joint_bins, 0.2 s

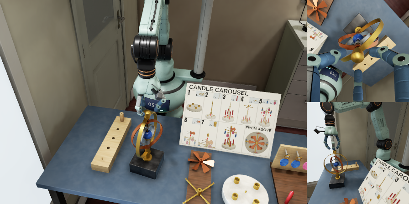R joints -3 18 89 1 70 86, 499 26 1162, -2 1 -100, 12 -99 -1, 49, tips 0 -32 146, 28 15 147, -28 17 146. Torso joints 320. Base. Camera 1247 172 1769, -79 -13 -60, -17 98 1

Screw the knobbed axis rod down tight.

128 127 123 128 134 128 89 128 128 128 128 128 128 128 128 128 128 128 128 128
